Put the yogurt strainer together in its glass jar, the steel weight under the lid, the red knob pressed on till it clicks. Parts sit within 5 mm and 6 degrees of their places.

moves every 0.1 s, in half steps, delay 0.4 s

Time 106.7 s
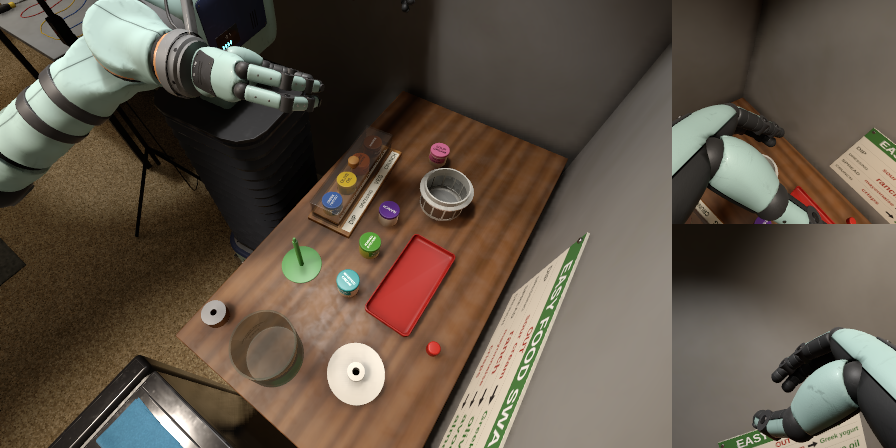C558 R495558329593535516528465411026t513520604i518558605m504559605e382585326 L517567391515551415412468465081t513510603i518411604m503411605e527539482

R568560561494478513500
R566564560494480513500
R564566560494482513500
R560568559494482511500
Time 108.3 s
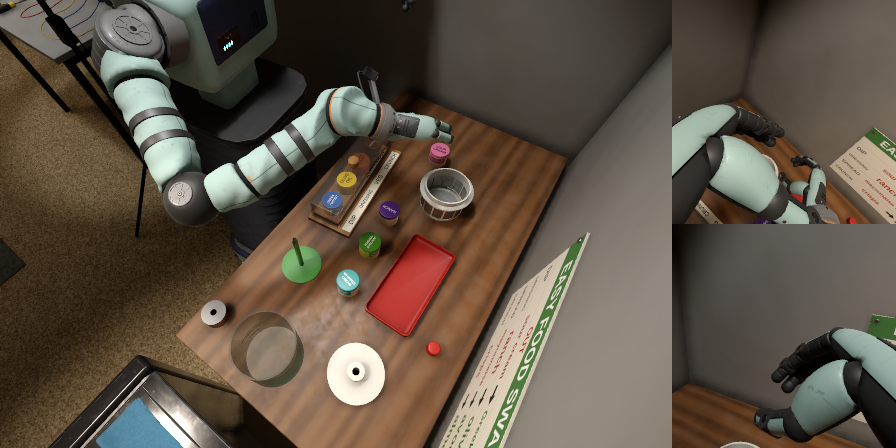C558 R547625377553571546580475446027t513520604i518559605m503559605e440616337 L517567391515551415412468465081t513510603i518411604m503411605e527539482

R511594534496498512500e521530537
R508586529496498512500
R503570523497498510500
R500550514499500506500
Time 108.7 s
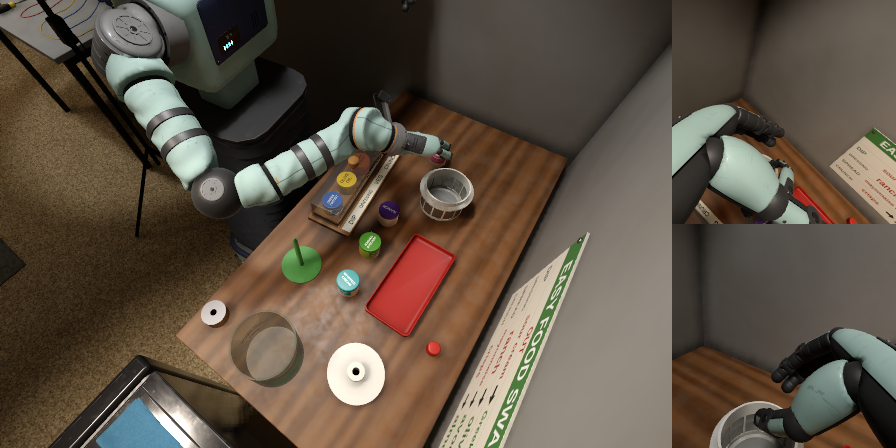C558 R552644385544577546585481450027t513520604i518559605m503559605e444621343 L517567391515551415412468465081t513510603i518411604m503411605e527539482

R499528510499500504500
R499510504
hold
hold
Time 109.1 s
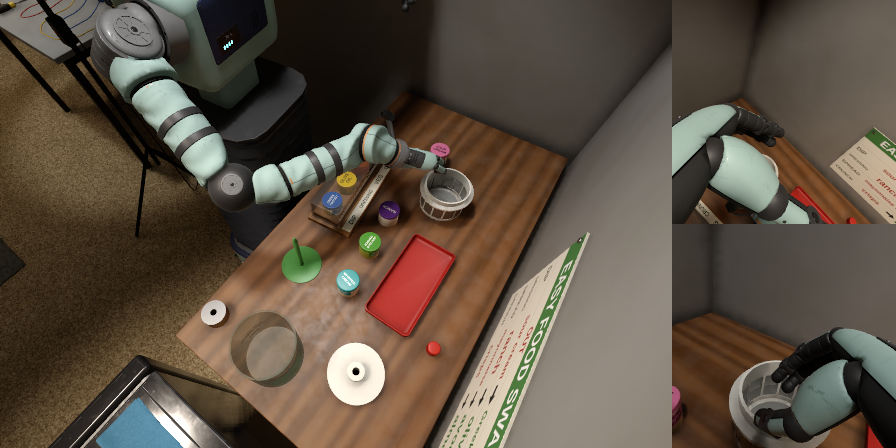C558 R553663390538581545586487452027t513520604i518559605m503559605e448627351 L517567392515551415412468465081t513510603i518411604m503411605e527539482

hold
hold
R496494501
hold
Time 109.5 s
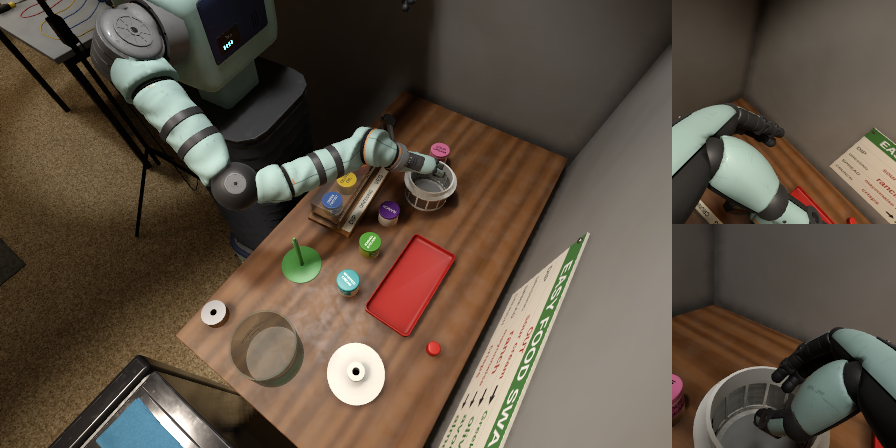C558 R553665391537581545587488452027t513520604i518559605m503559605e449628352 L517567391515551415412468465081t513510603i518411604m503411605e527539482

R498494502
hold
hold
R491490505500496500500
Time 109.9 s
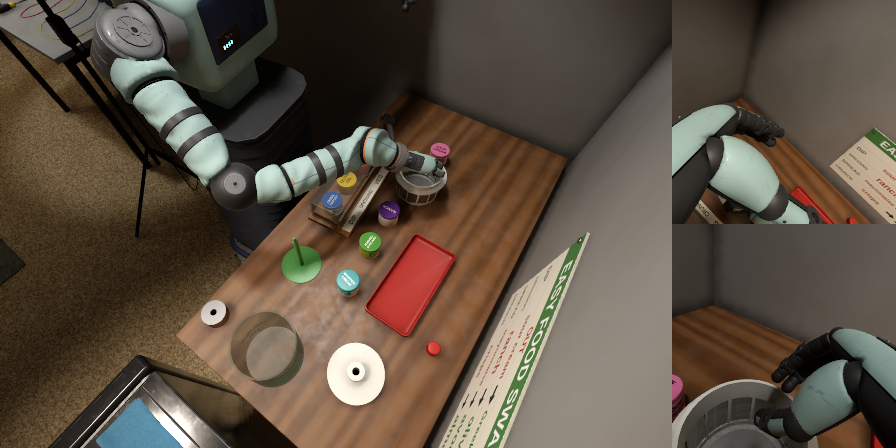C558 R553665391537581545587488452027t513520604i518559605m503559605e449628352 L517567392515551415412468465081t513510603i518411604m503411605e527539482

R485484506500490500500
R474482510500482500500
R465482515498476500500
R457488518498472500500
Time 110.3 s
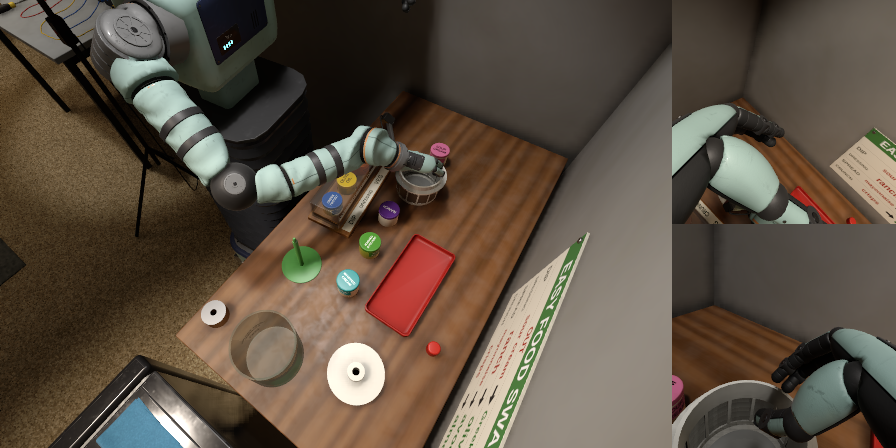C558 R553665391536581545587488452027t513520604i518559605m503559605e449628352 L517567392515551415412468465081t513510603i518411604m503411605e527539482

R451498519500470502500
R455508518500472502500
R466514513500476500500
R476514511500482500500
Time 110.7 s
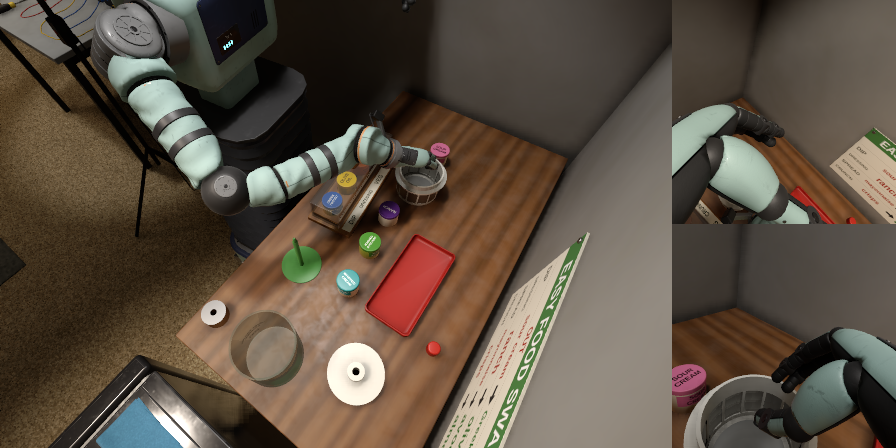C558 R547661394530582549593487465027t513520604i518559605m503559605e446625347 L517567391515551415412468465081t513510603i518411604m503411605e527539482

R485510508500488500500
R493506505
hold
hold
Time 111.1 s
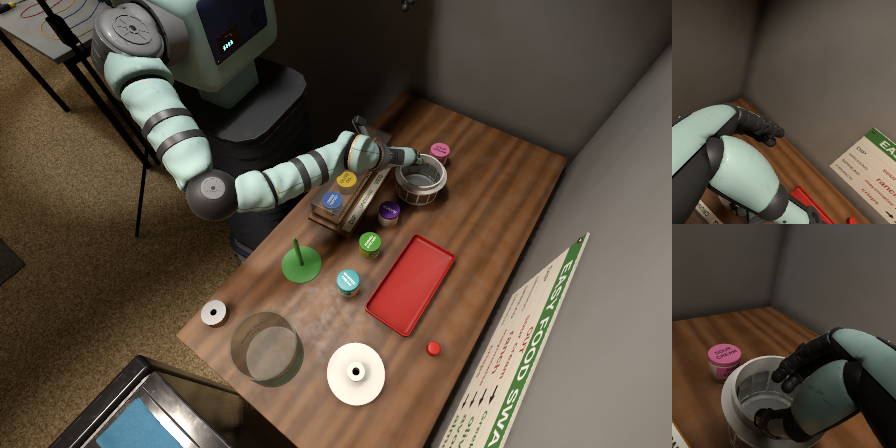C558 R538664397519582554598487485027t513520604i518559605m503559605e443620341 L517567391515551415412468465081t513510603i518411604m503411605e527539482

R498496502
R498498502e507490497
R498508500e506496501
R498520500
R498528502500500502500
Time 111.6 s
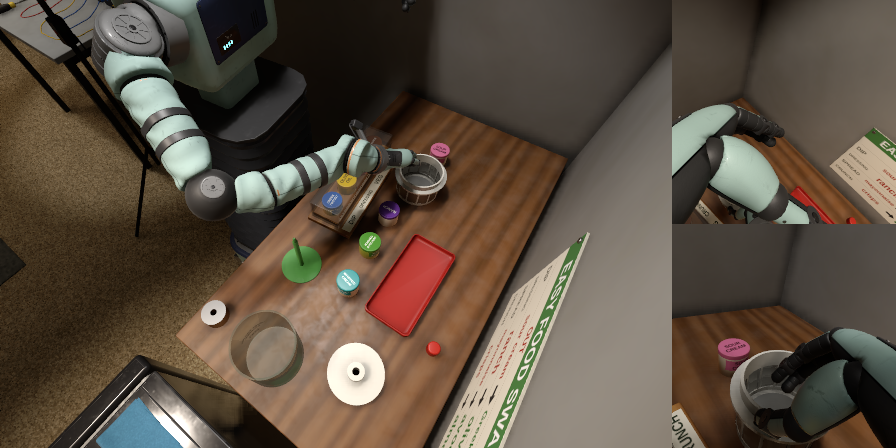C558 R537666398518582554598487487027t513520604i518559605m503559605e443620341 L517567391515551415412468465081t513510603i518411604m503411605e527539482

R500530502
R500524502
R498516502
R498508502
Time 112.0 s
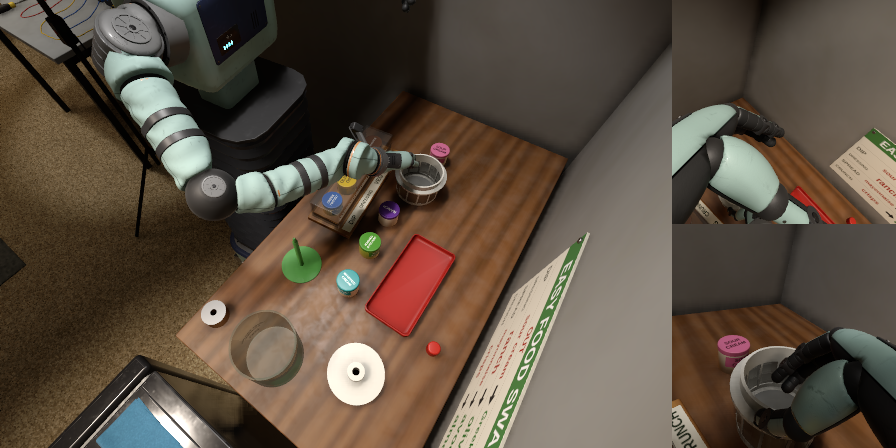C558 R537668397518582554598487487027t513520604i518559605m503559605e443620341 L517566391515551415412468465081t513510603i518411604m503411605e527539482

hold
hold
R498496502
Rt500502500i500497500m500497500
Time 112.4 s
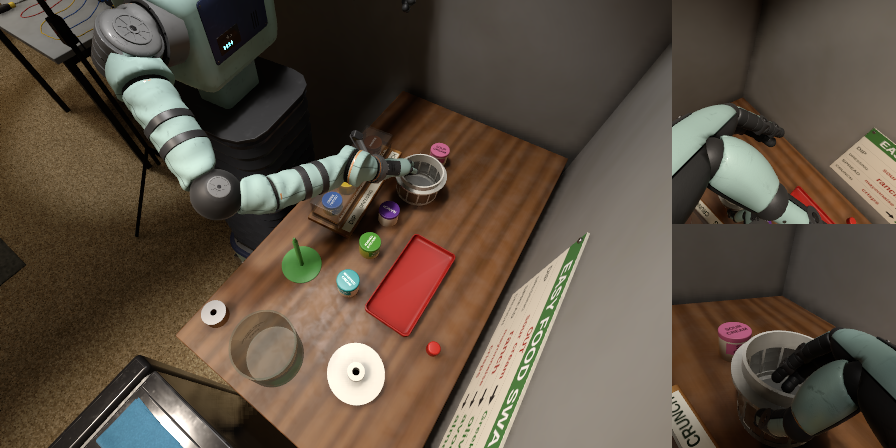C558 R537674397517582554598488487027t513520604i518559605m503559605e443622343 L517567391515551415412468465081t513510603i518411604m503411605e527539482

Rt500505500i500495500m500495500
Ri500495500m500495500
Rt500504500i500495500m500495500
Rt500503500i500495500m500495500
Rt500503500i500495500m500495500
Rt500504500i500494500m500494500
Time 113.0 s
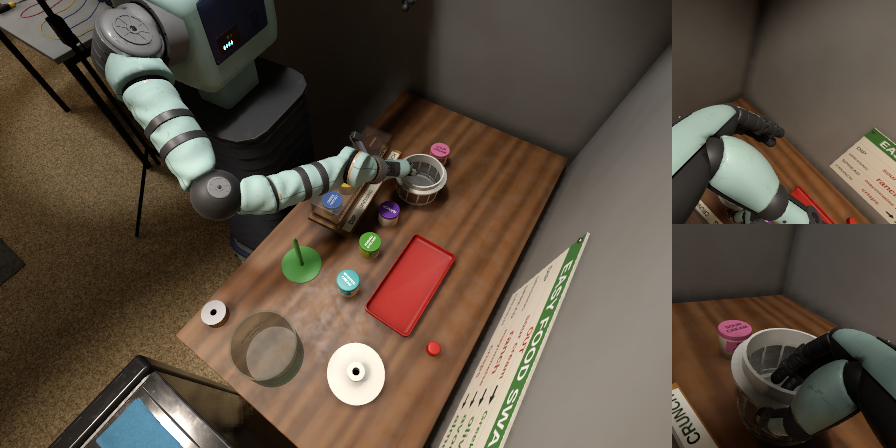C558 R537674397517582554598488487020t513523604i518556605m504556605e443622343 L517567391515551415412468465081t513510603i518411604m503411605e527539482

Rt500504500i500494500m500494500
Rt500504500i500494500m500494500
Rt500504500i500499499m500495499
Rt500502499i500497499m500499499
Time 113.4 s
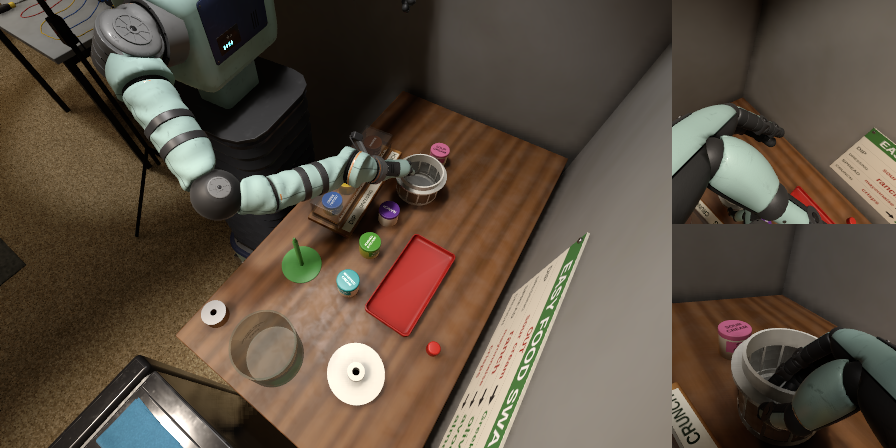C558 R537674397517582554598488487012t513526604i518551606m504550606e443622343 L517567391515551415412468465081t513510603i518411604m503411605e527539482

Rt500507497i500495498m500498498
Rt500509497i499494498
hold
Rm500497499
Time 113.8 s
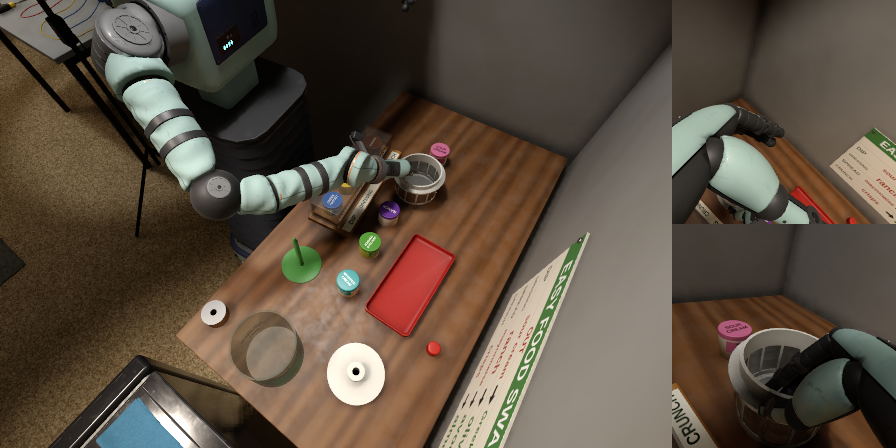C558 R537674397517582554598488487004t513528605i518546606m503545606e443622343 L517567391515551415412468465081t513510603i518411604m503411605e527539482

Rt500506498i500496498m500498499
hold
Ri500496499
Rt500507498
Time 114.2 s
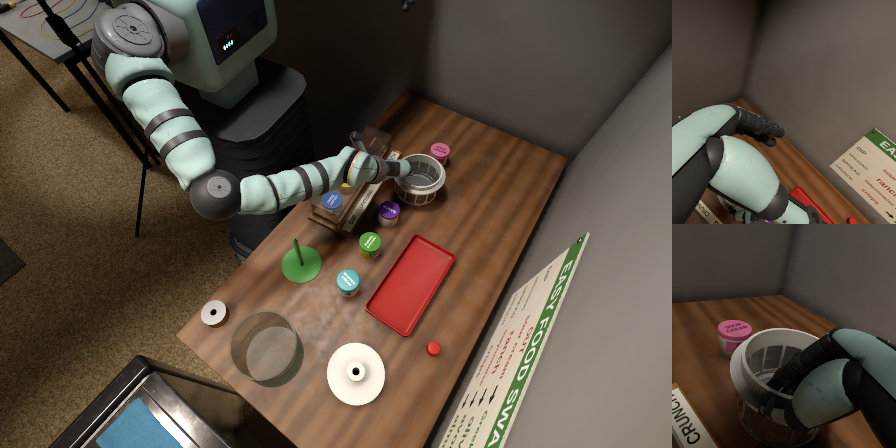C558 R537674397517582554598488487004t513529604i517545606m503545605e443622343 L517567391515551415412468465081t513510603i518411604m503411605e527539482

R498488500500502500500
R496470497500506500500
R491448493500512498500
R486428484500520498500
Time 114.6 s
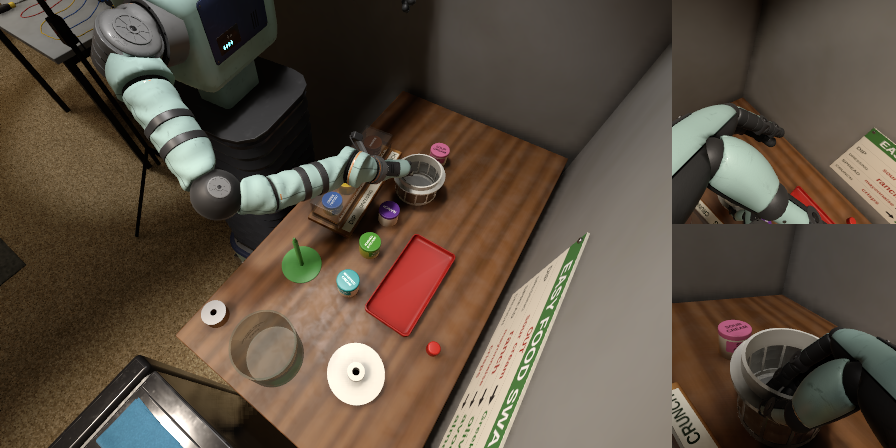C558 R537674397517582554598488487004t513528604i518545606m503545605e443622343 L517567391515551415412468465081t513510603i518411604m503411605e527539482

R480414473500528500500t500508498i500495498
R471408461500532500500t500509498i500494498m501497499
R465408452500534500500
R462412446502536500500t501509497i499495498e465468466
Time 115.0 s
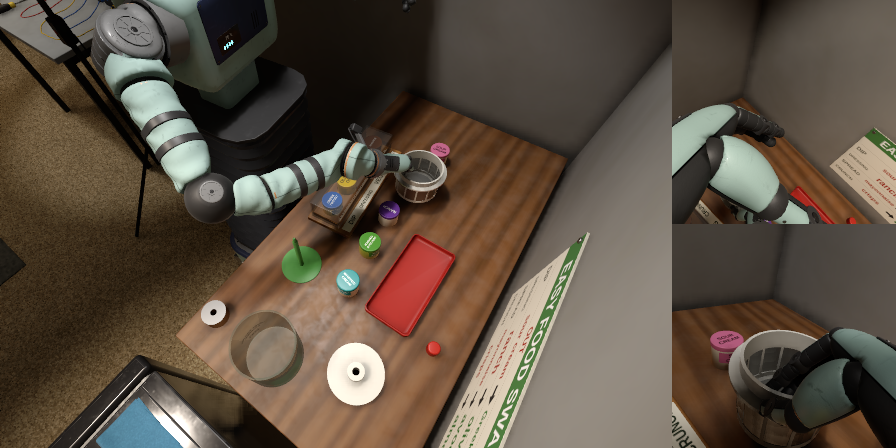C558 R536664395522582553597488478004t513528604i518545606m503545605e439623341 L517567391515551415412468465081t513510603i518411604m503411605e527539482

R456422439502534500500
R451430434500534502500
R447438432500534502500
R444446427502534500500
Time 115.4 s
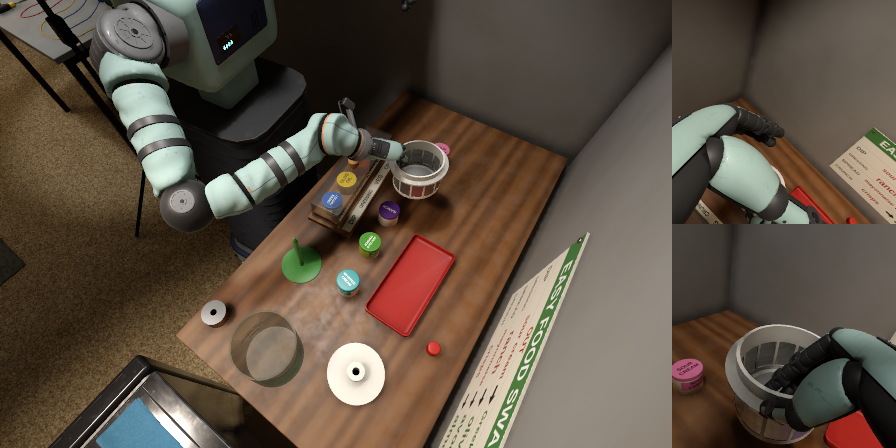C558 R530647386533582547589488457004t512529605i518544606m504546606e433621336 L517567391515551415412468465081t513510603i518411604m503411605e527539482

R441456422502536500500
R437462420500536502500
R437470420500534502500
R435478420500534502500e429454487
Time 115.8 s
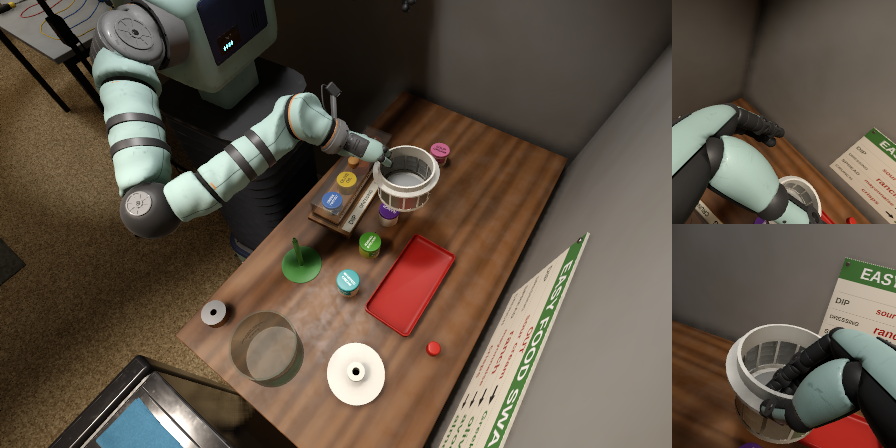C558 R520633370544582537575489435004t512529604i518545605m504546606e423612329 L517567391515551415412468465081t513510603i518411604m503411605e527539482

R433486419500536502500e430454494
R433492419502536502500e426454497
R433498419502536502500t502509497
R431504419500536502500
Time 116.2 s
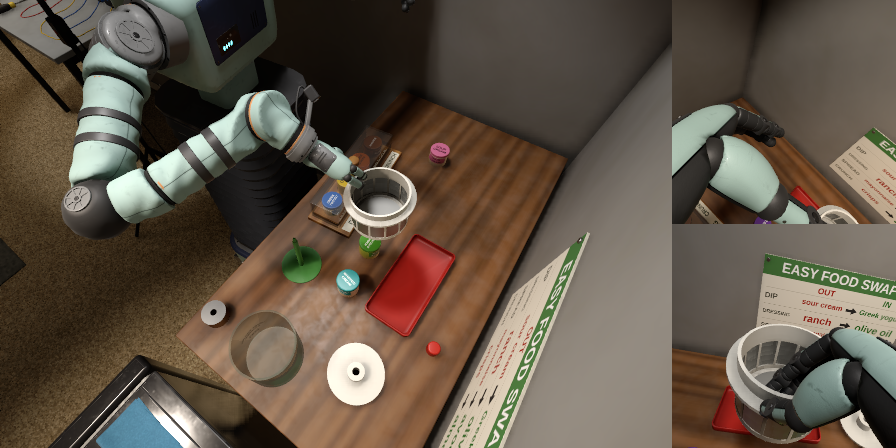C558 R506626352552582525556490418004t512529604i518545605m504546606e408604325 L517567391515551415412468465081t513510603i518411604m503411605e527539482

R431508421500536502500
R431514423500534500500
R430522425500534500500
R430526427500536502500
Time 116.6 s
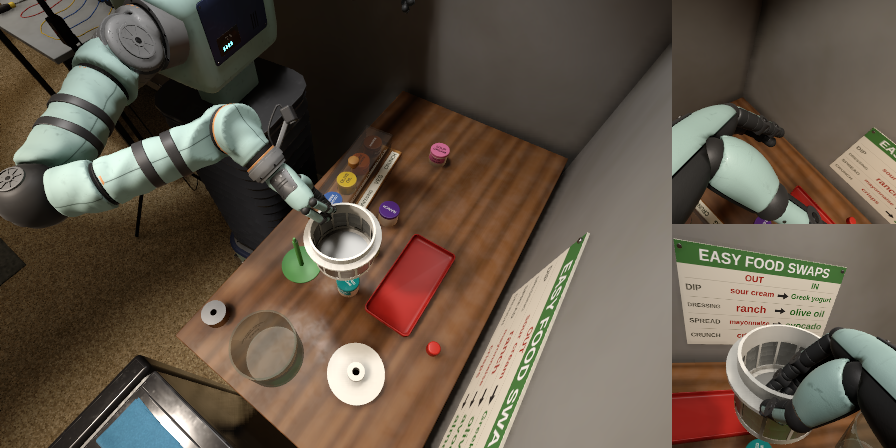C558 R492625333556582511532491406004t513529604i518545605m504545606e392594324 L517567391515551415412468465081t513510603i518411604m503411605e527539482

R433530431500534502500
R438532440500532502500
R450528454500526502500
R464522470500518502500
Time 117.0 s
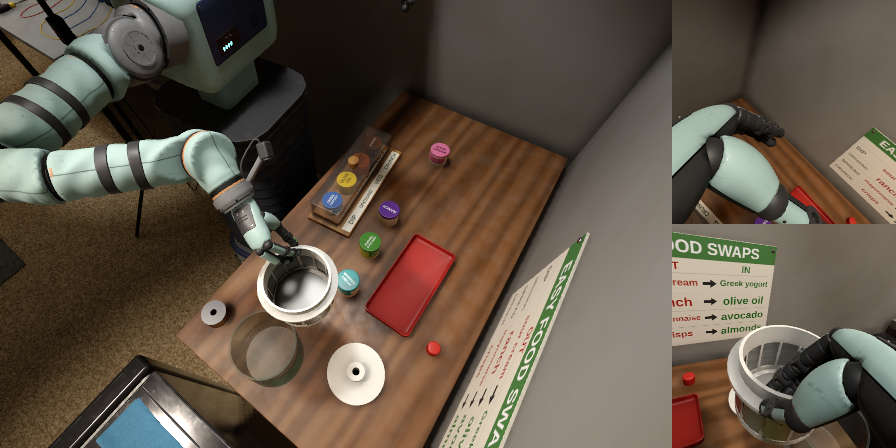C558 R477629315558582497506492401004t513529604i518545605m504545606e379584327 L517567391515551415412468465081t513510603i518411604m503411605e527539482

R478512485500512502500t502508498i500496499
R490502497i500497499
Rt501507498
R499496504m499498499
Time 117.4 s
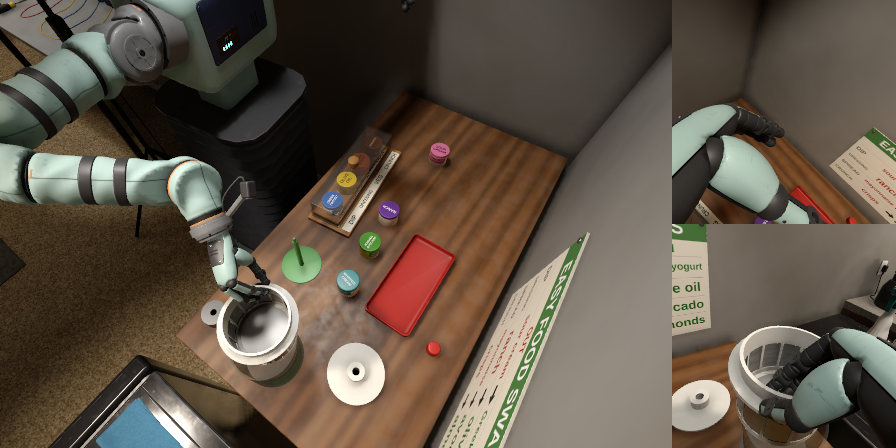C558 R464637302555582485484493402004t513529604i518545605m504545606e374579330 L517567391515551415412468465081t513510603i518411604m503411605e527539482

hold
hold
hold
R501496504
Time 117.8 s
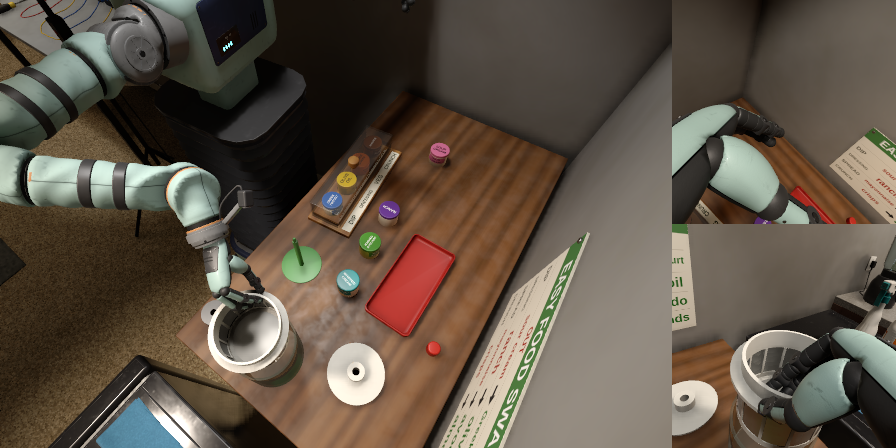C558 R463638301554583484482493402004t514529604i518546606m504545606e373579330 L517567391515551415412468465081t513510603i518411604m503411605e527539482

hold
R499496504
hold
hold
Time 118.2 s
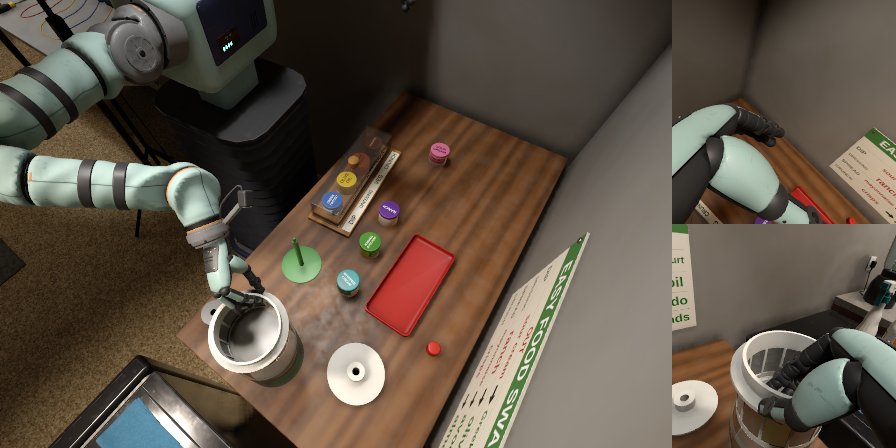C558 R463638301554583484482493402004t514529604i518546606m503545606e374580330 L517567391515551415412468465081t513510603i518411604m503411605e527539482

R500508500496500501500
R502522498492500503500
R502528500492500503500
R500528502
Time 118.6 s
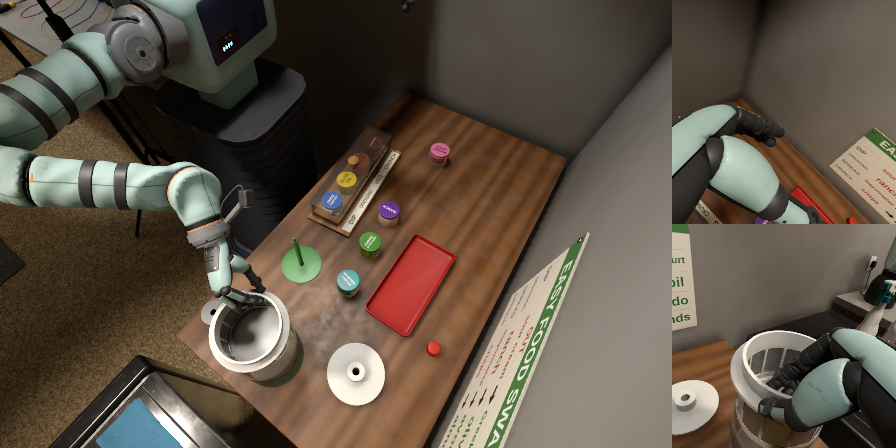C558 R463638301554583484482493402004t514529604i518546606m503545606e374580330 L517567391515551415412468465081t513510603i518411604m503411605e527539482

R499532504
R499536504t499508498i499495498m501498499e508526497
R497542504t499509497i499494498e506532499
R499544504m501497499e502546502
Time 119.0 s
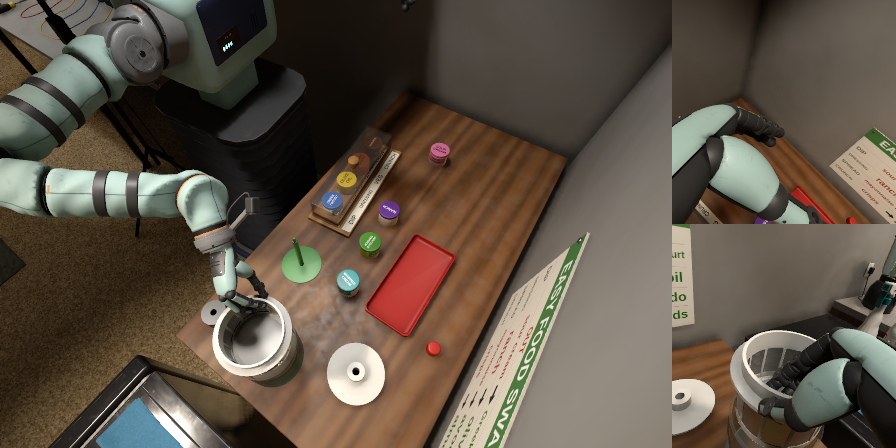C558 R464644300552583480482488402004t514529604i518546606m503545606e375587329 L517567391515551415412468465081t513510603i518411604m503411605e527539482

R500542502t500506498i500495498e497552506
R500534502e495552509
R497524504e495540509
R497512504m500498499e497528508
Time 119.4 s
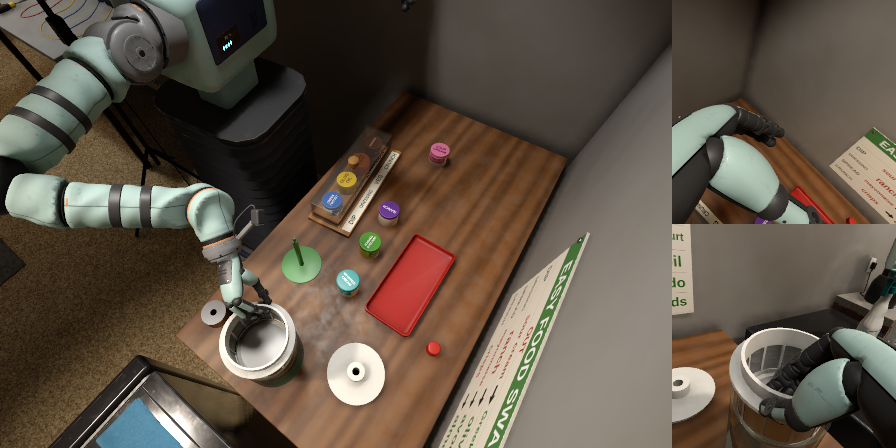C558 R463653301552583480482488402004t513529604i517545606m504545606e376592329 L517567391515551415412468465081t513510603i518411604m503411605e527539482

hold
R500498502
hold
hold
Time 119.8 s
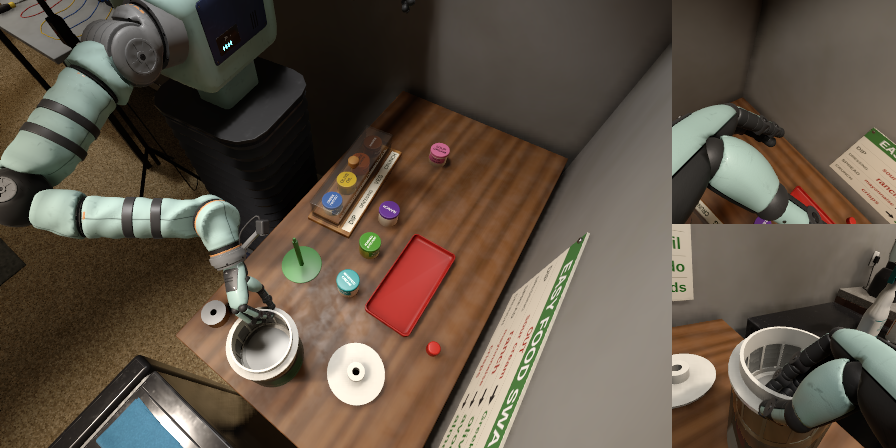C558 R463660301552583480482488402004t513528605i518544605m504545606e375602330 L517567391515551415412468465081t513510603i518411604m503411605e527539482

Rt500505499i500497499
Rt500502500i500499500m500499500
Rt500499500i500501500m500501500
Rt500499500i500501500m500502500
Rt500498500i500502500m500502500
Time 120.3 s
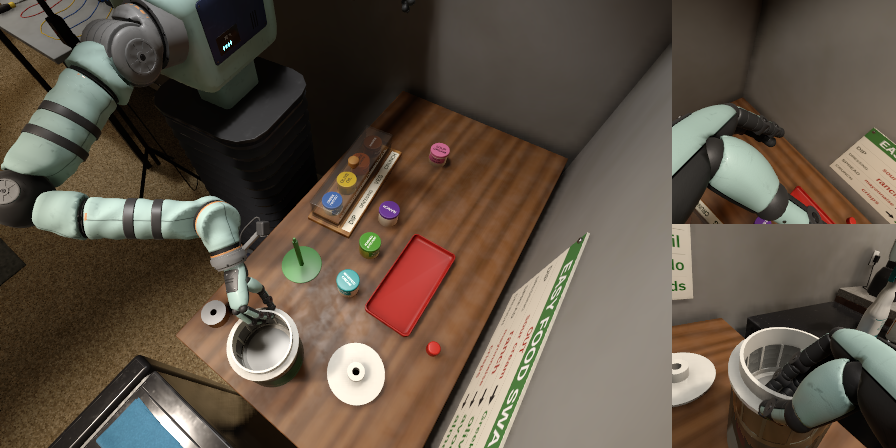C558 R464661300552583480482488402004t513528605i518544605m504545606e374604331 L517567391515551415412468465081t513510603i518411604m503411605e527539482

Rt500497500i500503500m500503500
Rt500494500i500508500m500508500
Rt500491500i500512500m500512500
Rt500494500
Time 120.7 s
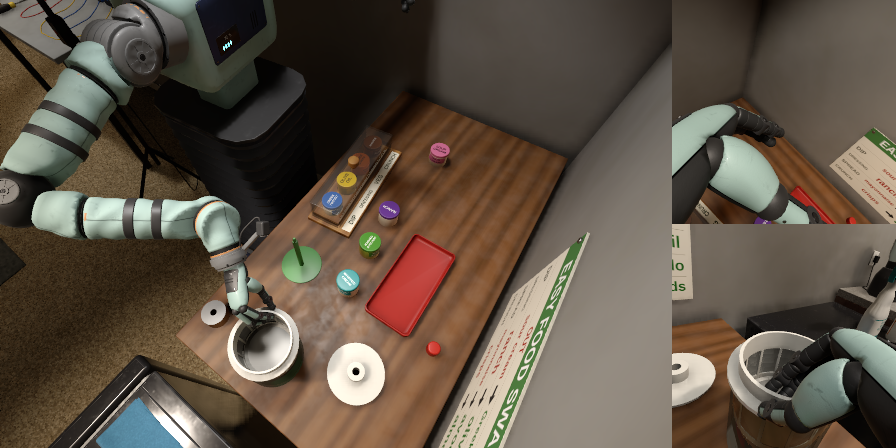C558 R463660300552583480482488402006t513527605i518546605m504546606e374604331 L517567391515551415412468465081t513510603i518411604m503411605e527539482

Rt500498500
hold
hold
hold
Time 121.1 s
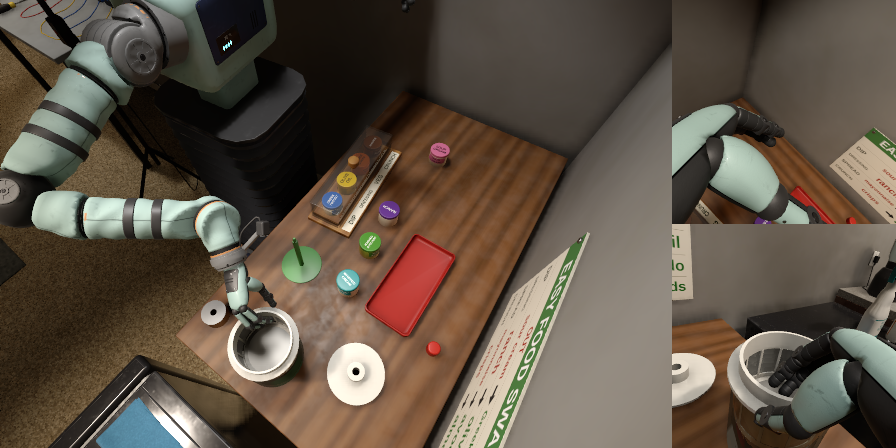C558 R463660300552583480482488402025t513519605i518557605m504557606e374604331 L517567391515551415412468465081t513510603i518411604m503411605e527539482

hold
R499494504
R497480504500504498500e498502502
R496460501501508494500e487504506
R488440500503512492500e478506511
R480422499503514490500e470502514
R466410497504518486500e463502519
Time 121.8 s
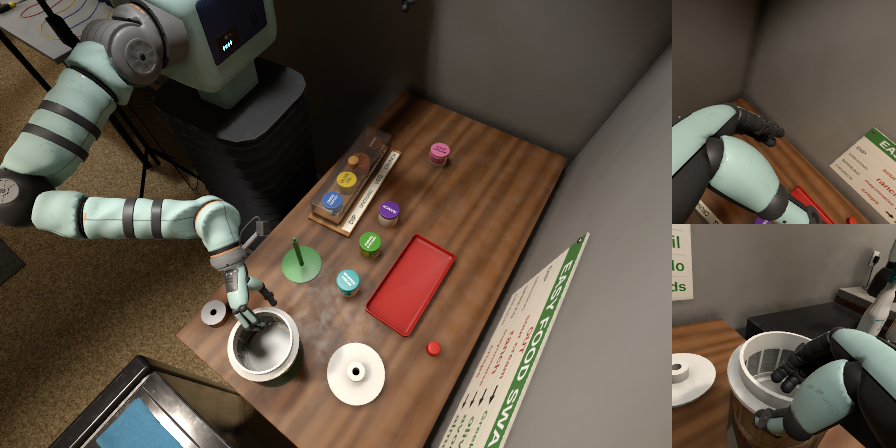C558 R463660301552583480482488402027t513519605i518559605m504559606e374604331 L517567391515551415412468465081t513510603i518411604m503411605e527539482

R456406496504520486500e460510524
R451414493504520486500e465530529
R451428491504518488500e469548532
R455450491503514492500e478534525
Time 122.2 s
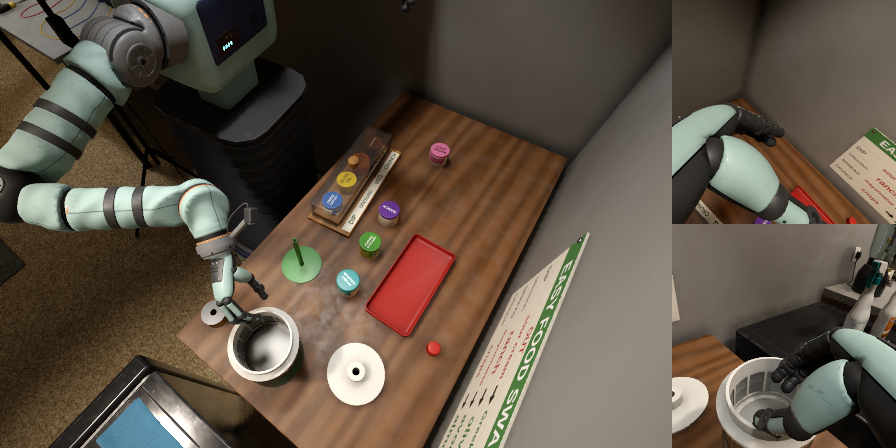C558 R459643299557579476470493405027t513519605i518559605m504559606e367604334 L517567391515551415412468465081t513510603i518411604m503411605e527539482

R467468493501510494500
R482484497
hold
R499496504
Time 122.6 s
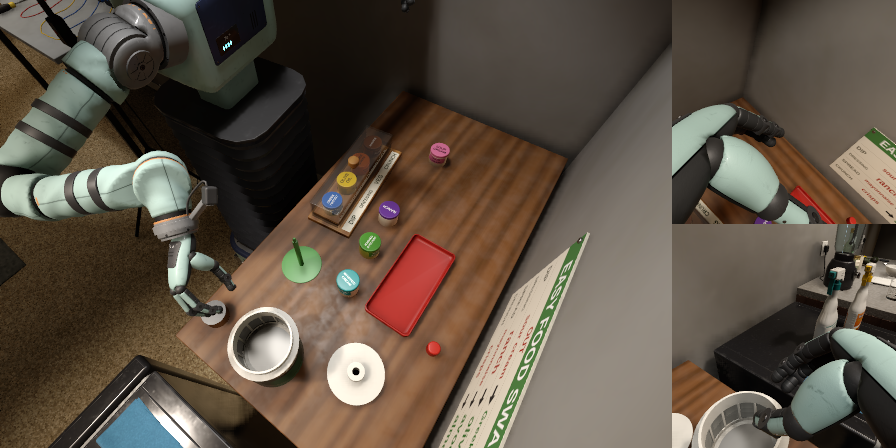C558 R449628297560575472458499409027t513519605i518559605m504559606e360610340 L517566391515551415412468465081t513510603i518411604m503411605e527539482

hold
R499498504 L499498504
R500508502e509538505 L500508502e500508498
R500524502e519584511 L500526502e501522496
R502540502e524608516 L502540502502500500500e503536496
R502546502500500500500e528610518 L502546502e505540497
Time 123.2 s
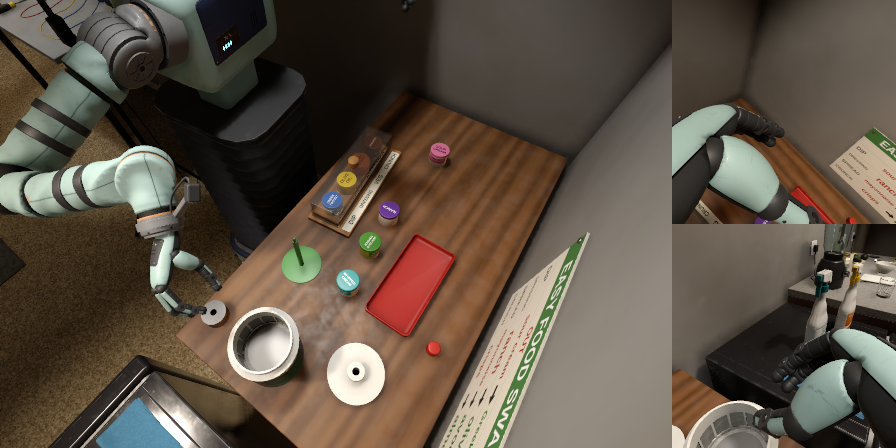C558 R447626296560574470456500410027t513519605i518559605m504559606e359611341 L517567391515551415412468465081t513510603i518411604m503411605e527539482

R500544502e529604521 L502544502e505538497
R499538504e532598519 L499538504e503534496
R497524504e536590513 L495524507e500528500
R497504504e537568512 L493506507498500500500
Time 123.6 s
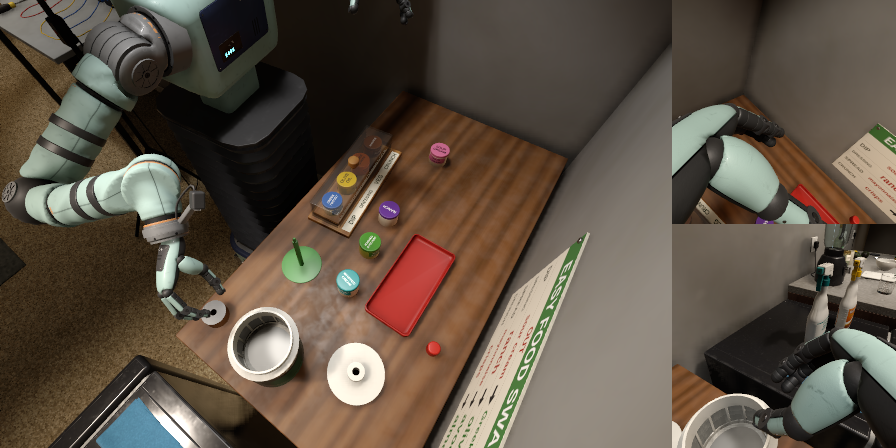C558 R447634296560574470456500410027t513519605i518559605m504559606e364632345 L517574391515551416412468465081t513510603i518411604m503411605e528546481

Re525534508
L497494504
hold
hold
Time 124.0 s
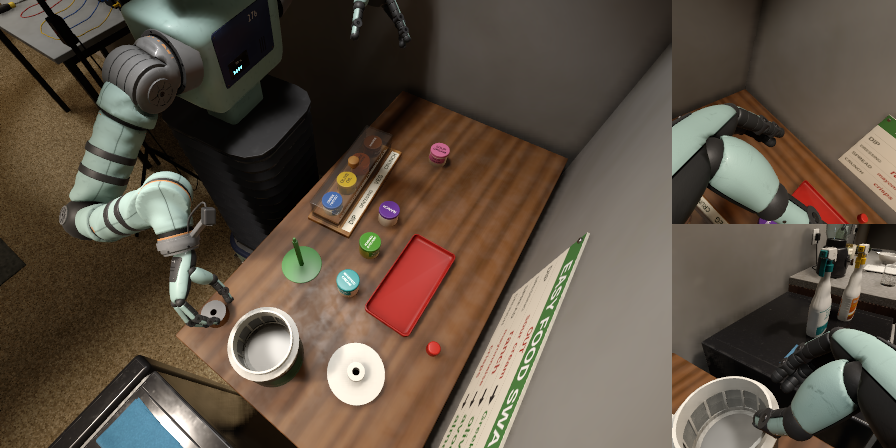C558 R447642296560574471456500410027t513519605i518559605m504559606e369647348 L517582391515552416412468465081t513510603i518411604m503411605e528551481

R491488491500496500500t500499500i500502500m500502500
R481480481500490500500t500493500i500507500m500507500
R463490488500488502500t500488500i500513500m500513500
R447508502500486502500t500484500i500516500m500516500
